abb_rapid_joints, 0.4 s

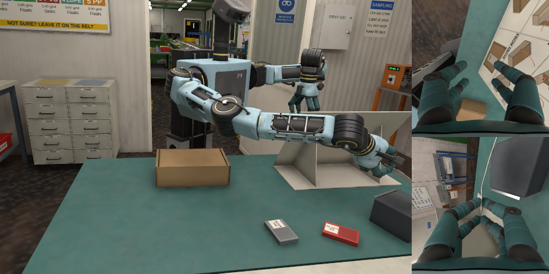R joints 77 15 -58 38 110 -64 117, 697 -41 1032, 27 80 -53, -18 -50 -85, 0, tips 19 -5 131, 19 7 131, -19 6 130, -19 -6 130. L joints 95 52 -74 126 104 -104 -120, 360 158 1060, 0 0 -100, 96 -28 0, 44, tips 19 30 131, 19 -30 131, -19 -30 131, -19 30 131. Torso joints 691. Base. Camera 825 -909 1347, -64 69 -34, 73 69 4
T_ROB_R: MoveAbsJ [76.8,15.4,-58.4,37.9,109.8,-63.9,116.8], vmax, fine, tool0;
T_ROB_R: g_MoveTo 0.0;
T_ROB_R: Set_thumb [18.8,-4.6,130.8];
T_ROB_R: Set_index [18.6,7.3,130.7];
T_ROB_R: Set_middle [-18.6,5.6,130.0];
T_ROB_R: Set_ring [-18.6,-5.9,130.1];
T_ROB_L: MoveAbsJ [94.8,52.2,-74.3,126.0,104.1,-103.6,-120.2], vmax, fine, tool0;
T_ROB_L: g_MoveTo 44.2;
T_ROB_L: Set_thumb [18.6,30.2,131.2];
T_ROB_L: Set_index [18.6,-30.2,131.2];
T_ROB_L: Set_middle [-18.6,-29.6,131.4];
T_ROB_L: Set_ring [-18.6,29.7,131.5];
Set_torso [690.8];
Set_base [0.0,0.0,0.0];

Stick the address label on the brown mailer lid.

T_ROB_R: MoveAbsJ [79.3,15.4,-57.6,36.1,109.8,-66.4,117.2], vmax, fine, tool0;
T_ROB_R: Set_thumb [18.8,2.1,127.9];
T_ROB_R: Set_index [18.6,-4.3,125.2];
T_ROB_R: Set_middle [-18.6,-3.4,125.5];
T_ROB_R: Set_ring [-18.6,3.9,125.4];
T_ROB_L: g_MoveTo 44.3;
T_ROB_L: Set_thumb [18.6,29.7,131.3];
T_ROB_L: Set_index [18.6,-30.3,131.2];
T_ROB_L: Set_middle [-18.6,-29.1,131.4];
T_ROB_L: Set_ring [-18.6,29.4,131.6];
Set_base [0.2,0.1,0.0];
